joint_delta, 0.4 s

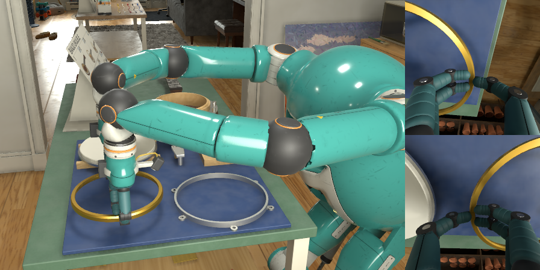R joints 118 40 -71 64 -90 95 145, 630 -73 50, 3 0 -100, 8 100 0, 3, tips 0 -10 129, 12 11 130, -12 10 130. L joints 118 44 -72 63 -89 94 130, 647 116 50, 4 0 -100, 9 100 0, 4, tips 0 9 129, 12 -12 130, -12 -12 130. Torso joints 362. Base. Camera 772 873 568, -33 -85 -41, -93 36 0

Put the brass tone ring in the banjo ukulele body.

R517599529621537550544497t500509494i500492496m500492496 L548488518549526547571496t500491493i500508496m500507496 B500500500
